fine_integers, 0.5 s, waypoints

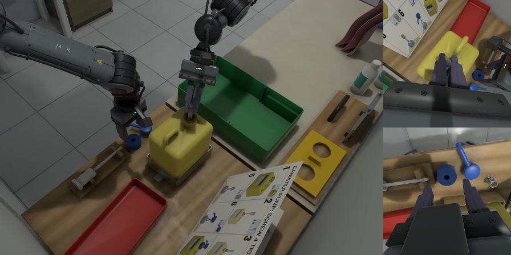R 350 -241 85, 0 0 -100, -19 98 0, 60. L 481 -127 230, 41 -59 -70, -82 -57 0, 10. Base. Camera 849 -504 887, -40 42 -82, 65 75 7
34961,-24104,8498,-2923,31279,35,6004,48094,-12692,23026,23109,-12035,9690,1044,0,0,0

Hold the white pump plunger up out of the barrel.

34941,-24120,8500,12600,28773,48,6003,48189,-12666,25690,23119,-12022,9699,0,20,-8,1
